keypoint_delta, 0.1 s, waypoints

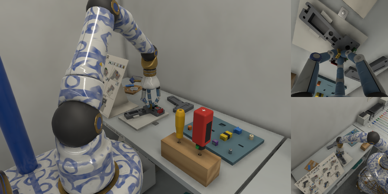R 4 444 888, -1 100 0, 74 1 67, 8, tips 0 -15 147, 8 7 148, -7 7 147. Base. Camera 1303, -2 42 91, 100 5 0

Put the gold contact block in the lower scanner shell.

R495504506503500502496500496t500504498i499498499m500499500 B500500500
